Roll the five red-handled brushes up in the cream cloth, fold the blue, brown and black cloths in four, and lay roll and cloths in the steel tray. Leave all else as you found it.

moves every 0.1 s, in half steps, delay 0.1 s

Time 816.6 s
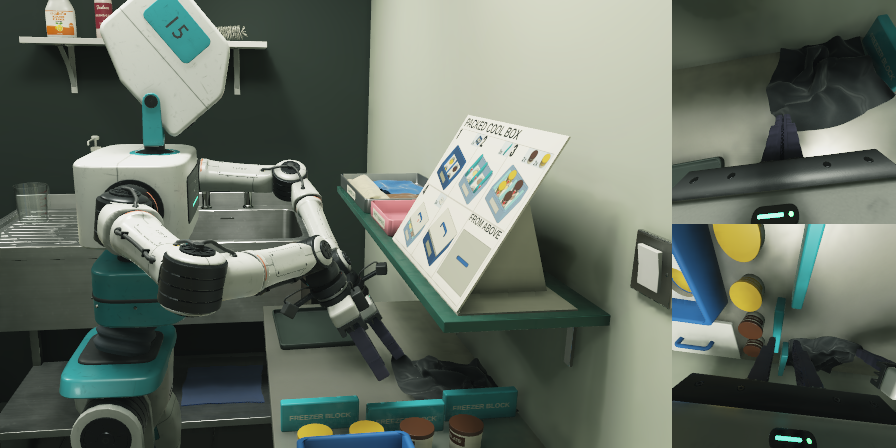C514 R524638524550586506487500599032e452569456 L540659588557582507512500401002e474567642

R505510513 L490500512
R506514519500500498500 L488502519
R508516521 L484502522
R509518525500500498500 L483502524
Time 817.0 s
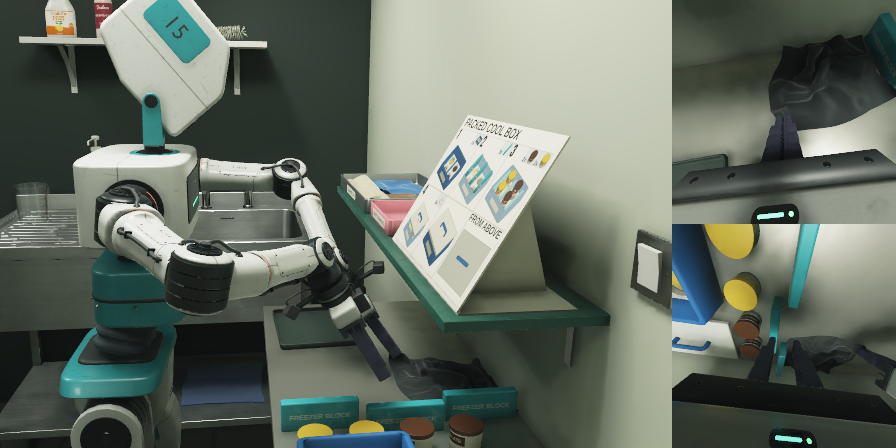C514 R525640528550586506487500599032e455571459 L537659590557582507512500401002e474566646

R512518526 L481502524
R512520528502500498500 L481502524
R512520528 L481500526
R510520527500500498500e523506522 L481500526
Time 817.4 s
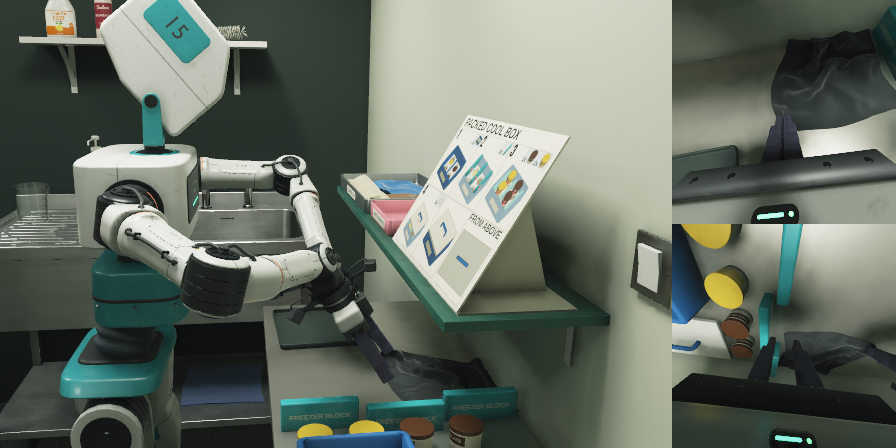C514 R527644533551586507487500599032e459573462 L534660595557582507512500401002e473565650

R510518527500500498500 L483502524
R509516523501500496500 L484502522
R506516521 L483502518
R506512517 L487500515
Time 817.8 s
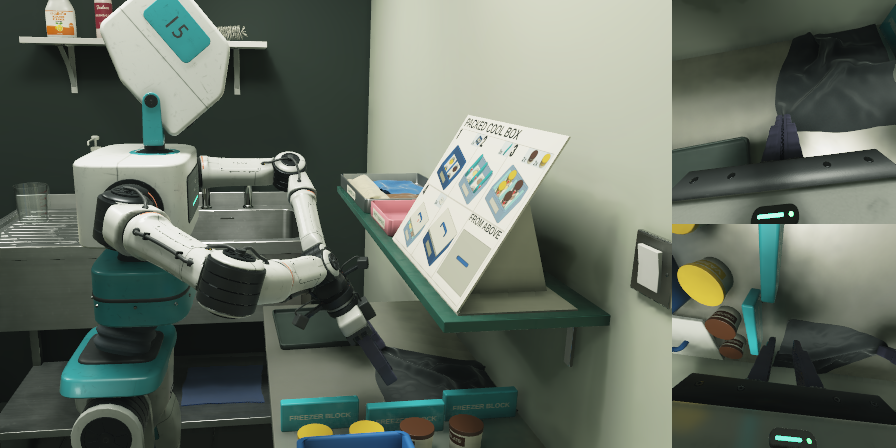C514 R529648538553585507487500599032e463575466 L530660600557582507512500401002e472564656

R507508513500500498500 L492500512
L495502507
R500502502
hold
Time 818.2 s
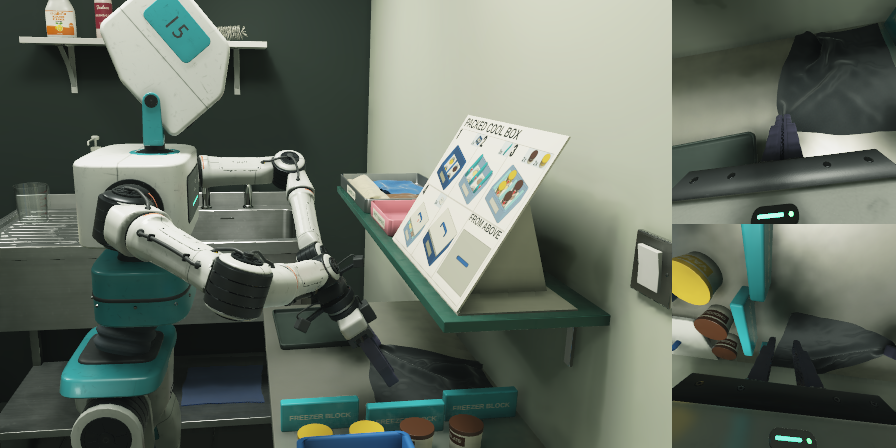C514 R531650541554584507487500599032e465576469 L528660603557582507512500401002e472563658

L500500500
R500502502
R500516508501500504500
R497532517500500508500
R498542521498500509500
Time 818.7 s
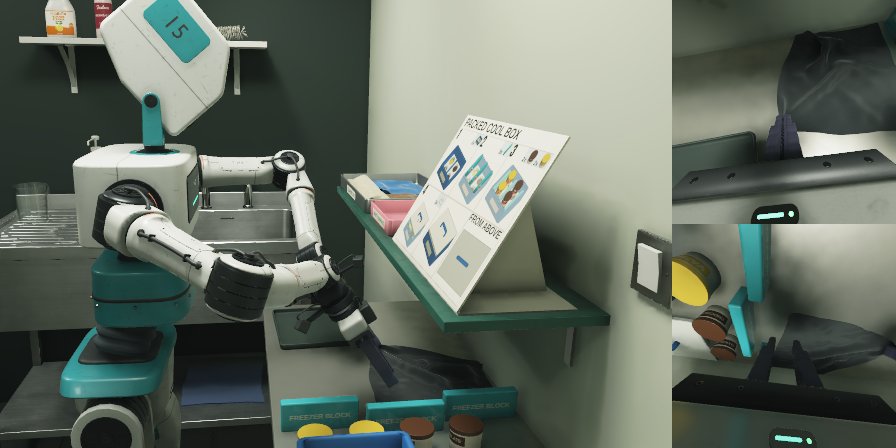C514 R530652542552585507487500599032e467578471 L528660603557582507512500401002e472563658

R500542518498500509500
R500536510
R499530504
R498524502
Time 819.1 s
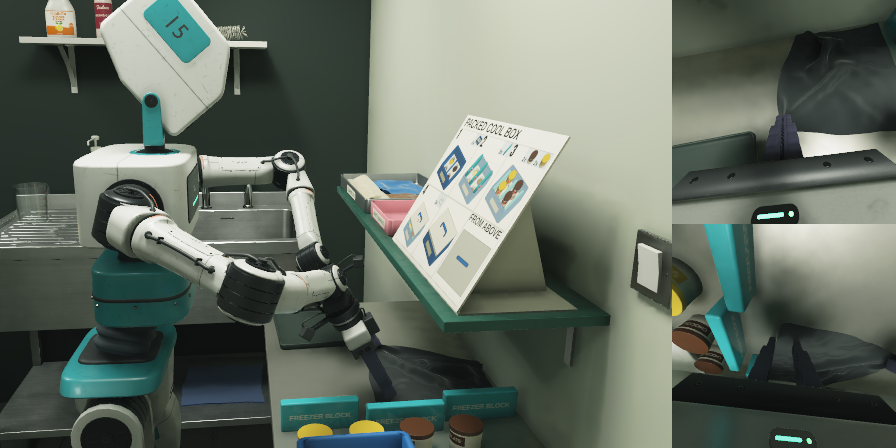C514 R530660545548587506487500599032e469581475 L528660603557582507512500401002e472563658

R500518502e503502504
R502510500
hold
hold
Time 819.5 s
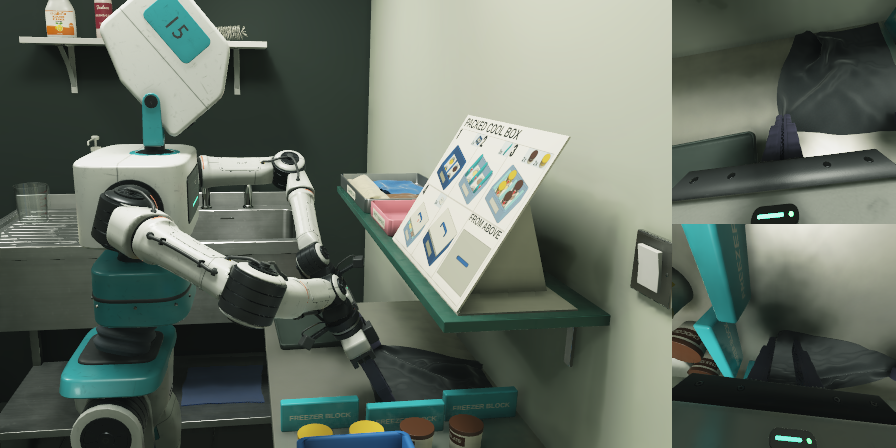C514 R530664546548587506487500599032e470582476 L528660603557582507512500401002e472564658

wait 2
R498504500
R498506500
R498508500
R498508500
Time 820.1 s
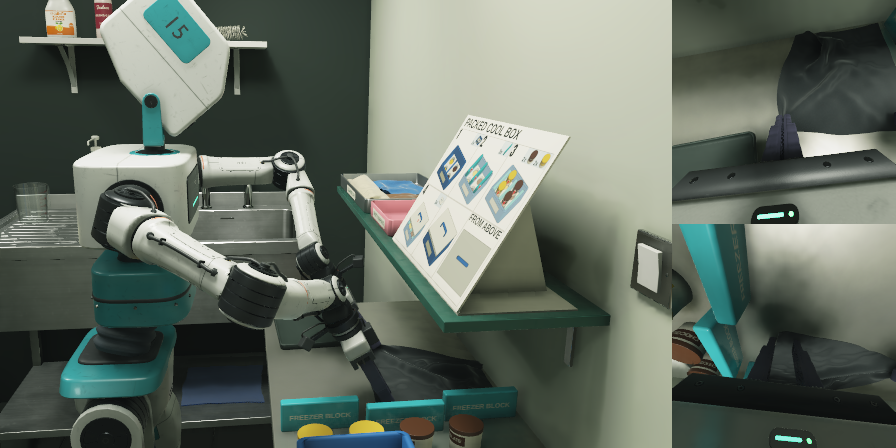C514 R530665546548587506487500599032e470582476 L528660603557582507512500401002e472563658

R498506500
hold
R498502500500500500496
hold
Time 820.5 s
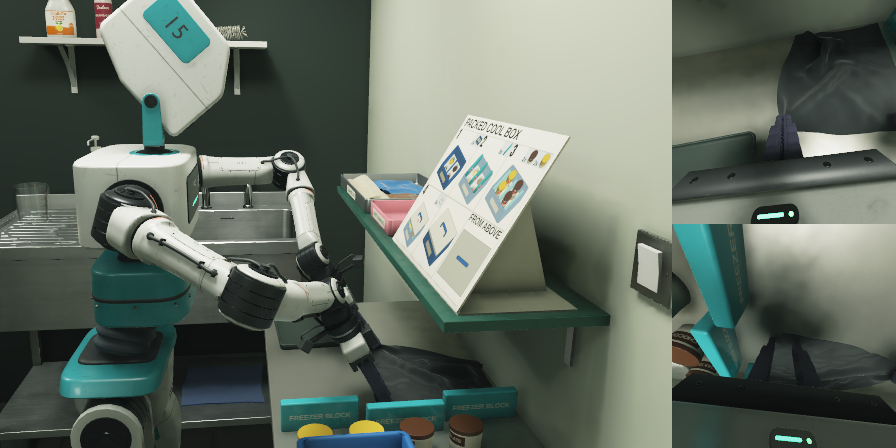C514 R530665546548587506487500599032e469583476 L528660603557582507512500401002e472563658

hold
R500502498500500502497
hold
R502502500
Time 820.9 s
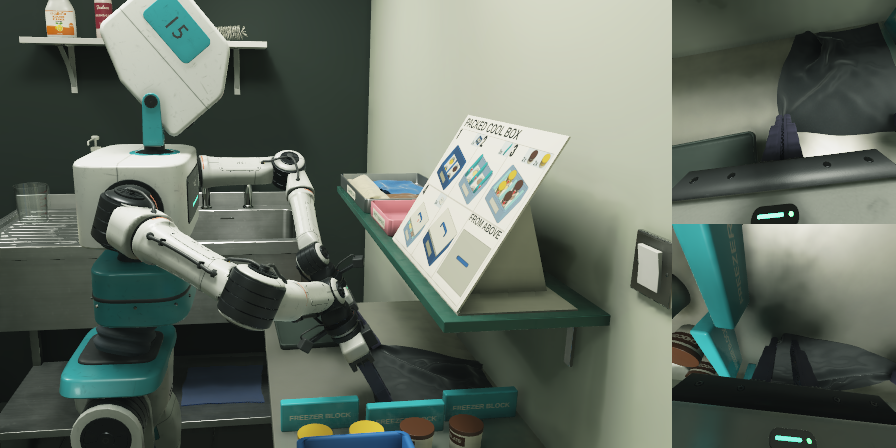C514 R529665546548588506487500599025e469583476 L528660603557582507512500401002e472563658

R502502500
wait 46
R502502500500500498496
hold
hold
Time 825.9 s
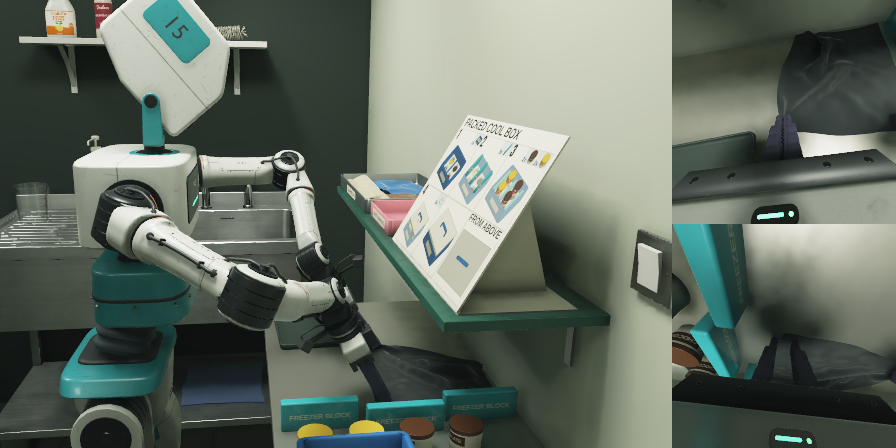C514 R530665546548587506487500599025e469583476 L528660603557582507512500401002e472563658

hold
hold
hold
R500502498500500502497
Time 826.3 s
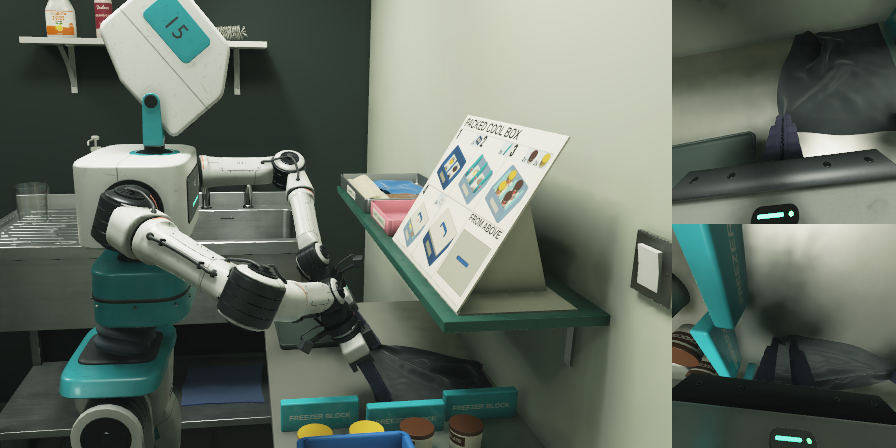C514 R530665546549587506487500599021e469583476 L528660603557582507512500401002e472563658

hold
hold
R500502500
hold
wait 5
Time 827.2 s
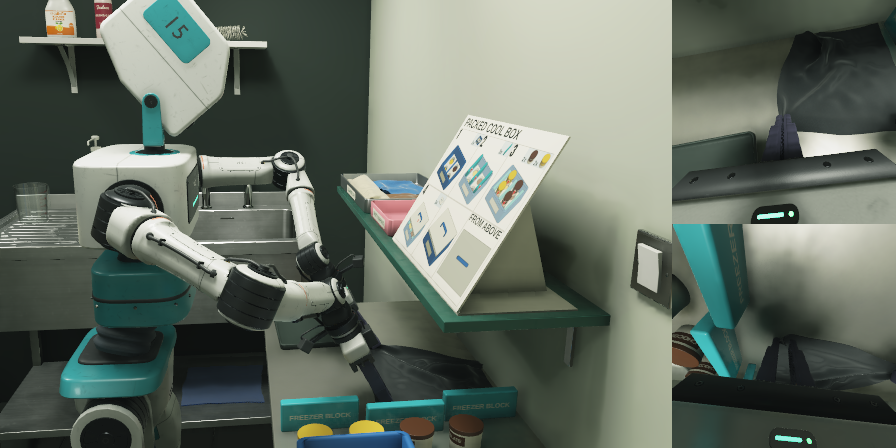C514 R530665546548587507487499599018e469583476 L528660603557582507512500401002e472563658

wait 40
R500502500498500500496
hold
hold
R500502500500500500500
hold
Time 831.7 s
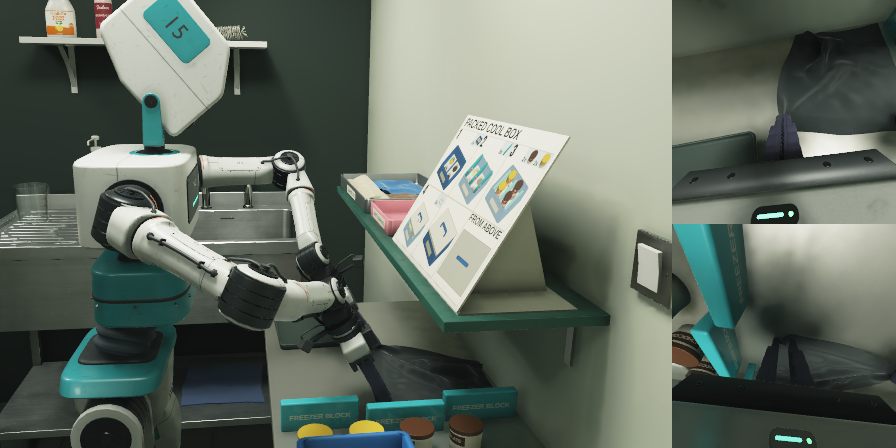C514 R530665546548588506487500599017e469583476 L528660603557582507512500401002e472563658

hold
R500502500500500500496
hold
R500502500500500500497
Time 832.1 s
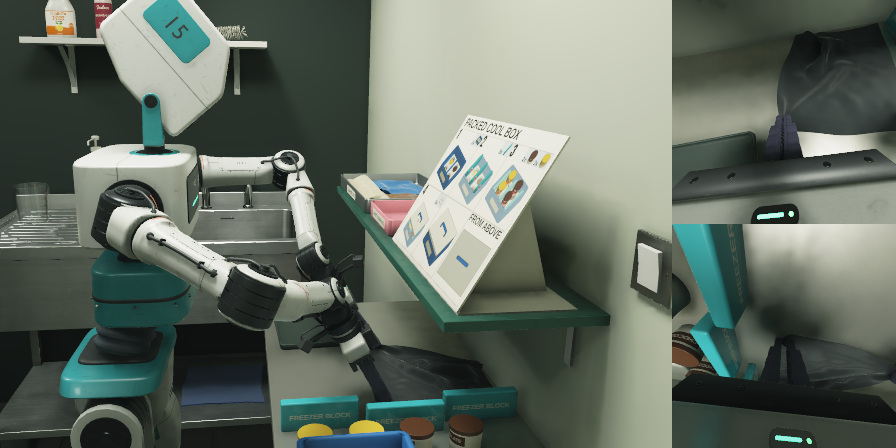C514 R530665546548587506487500599011e469583476 L528660603557582507512500401002e472563658

hold
R500502500500500500497
hold
hold
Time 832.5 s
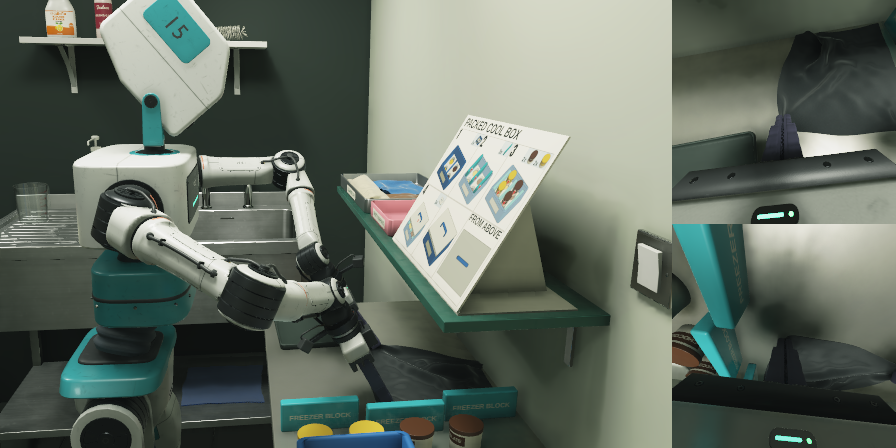C514 R530665546548587506487500599002e469583476 L528660603557582507512500401002e472563658

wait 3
R500492500500500498500 L496496501498500502500
R500480500501500496500 L490492500499500504500
R500470502501500496500 L486488501499500504500
R499466504501500496500 L484486501499500504500
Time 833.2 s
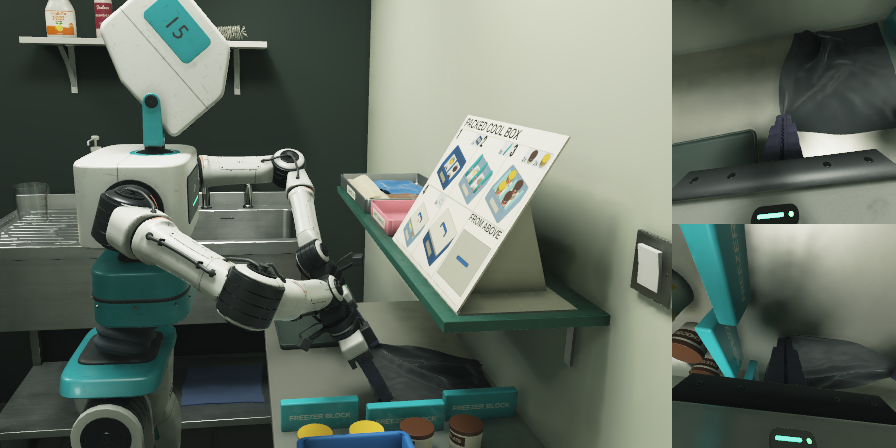C514 R529663546550586506488500599002e469582475 L526659603555583507512500401002e471563659

R499466504501500496500 L480486502499500506500
R498466502499500496500 L478484501501500506500
R492468500500500500500 L475480497501500506500
R482470500499500504500 L469478496499500506500
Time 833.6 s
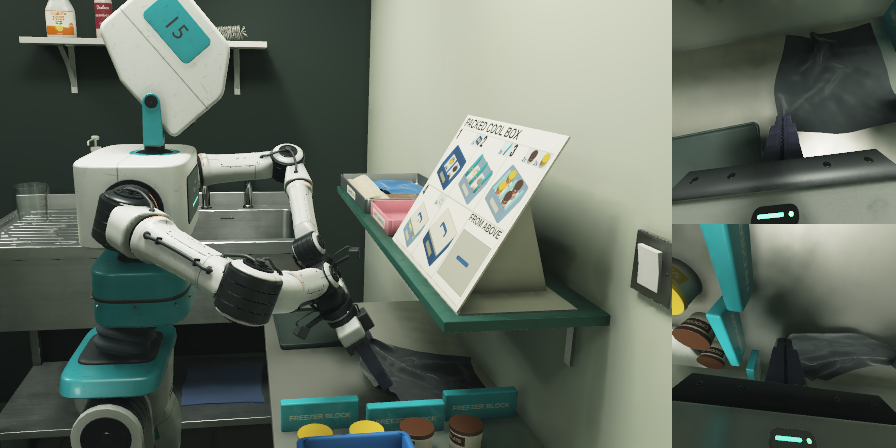C514 R528655546552585507488500599002e468579473 L521655603552585507512500401002e471559661

R469470498499500504500e496478491 L461476498
R458470496499500506500 L454470497499498504500
R450470496499500506500 L450470496499498506500
R446472495499500506500 L450470496499500506500
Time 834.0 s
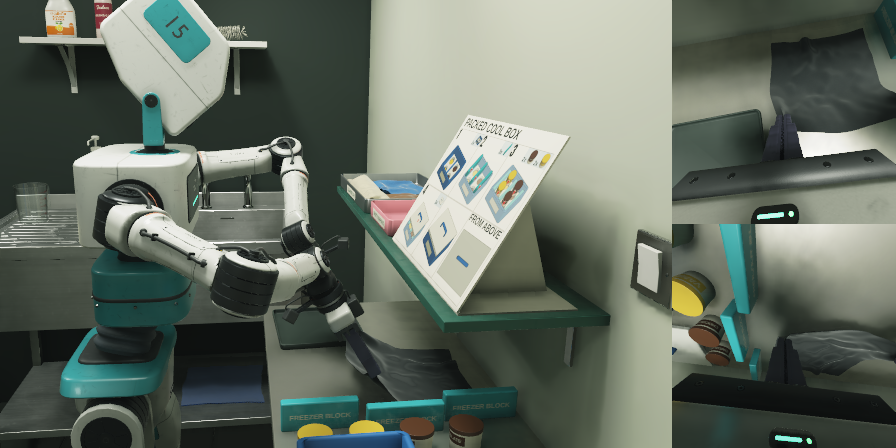C514 R521649546549587506487500599002e467576471 L513649602549587506513500401002e470555663

R448474495499500506500 L452472496499500506500
R450476496499500506500 L458472496501500506500
R458482496497500507500 L465478497501500506500
R471486496 L473484498499500506500
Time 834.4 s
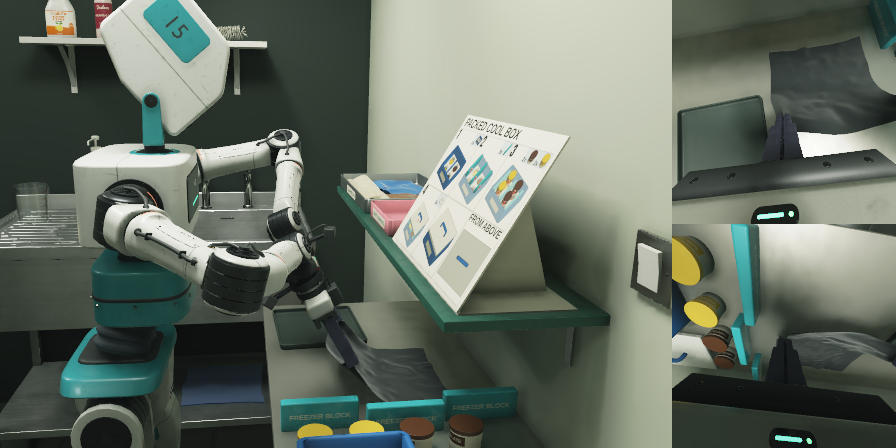C514 R509643544545589506487500599002e465573467 L502643601545589506513500401002e468550665

R484492499499500504500 L485492499
hold
hold
hold
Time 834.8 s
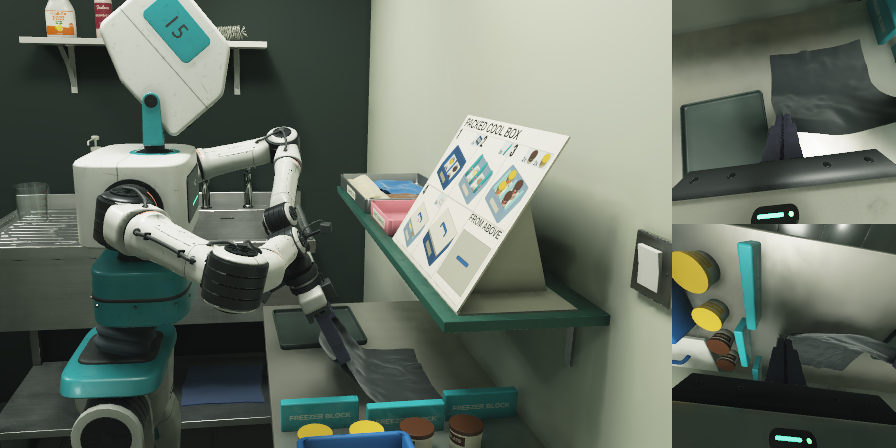C514 R507642544543590505487500599002e465573467 L500642601543590506513500401002e468549665

hold
R494490499499500506500 L491490498500500508500
R485478497499500515500 L485478497497500515500
R479468496498500519500 L481468498498500519500
R477464497498500519500e505470503 L477464499498500519500
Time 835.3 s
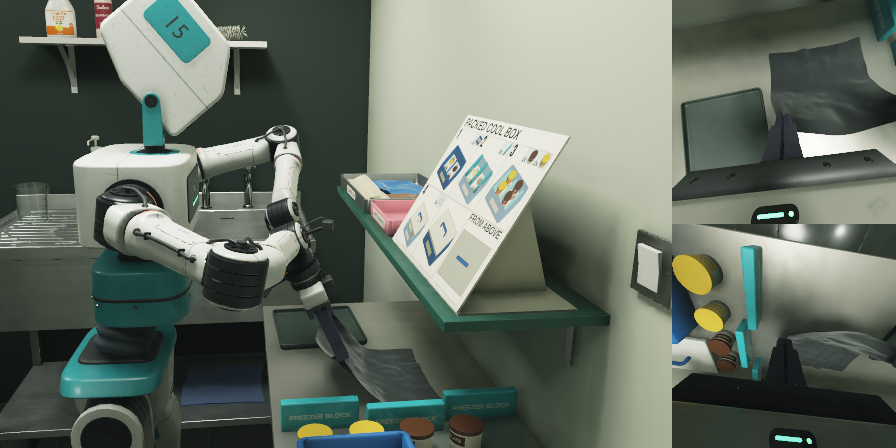C514 R506639544539592505487500599002e465571467 L499639601538592505513500401002e467547666

R473462498498500519500 L473462498498500519500
R471458496498500519500 L471458498498500519500
R470458494498500519500 L469456496498500519500e489476506
R468458494498500519500 L469456496498500519500
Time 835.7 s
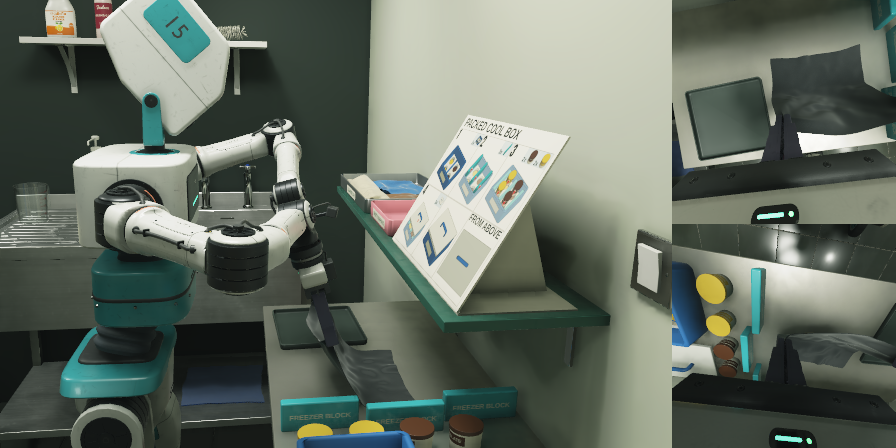C514 R499630543524597503487500599002e466564468 L492630600523597503513500401002e464542669

R469458496498500519500 L469458496500500518500
R469458496496500519500 L469460496498500519500
R466460495496502521500 L467462497498500519500
R464460495498500521500 L467460497498500521500
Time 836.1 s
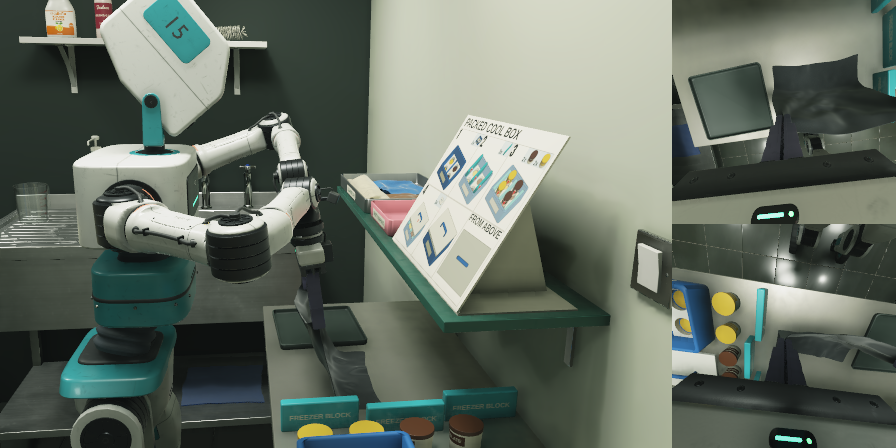C514 R493622542512599501487500599002e466561469 L486622599511599501512500401002e463539670

R464458495498500521500 L464458495498500521500
R462458496496500521500 L462456494498500521500
R460458496496500521500 L460458496498500521500
R460458496496500521500 L458460496497500523500
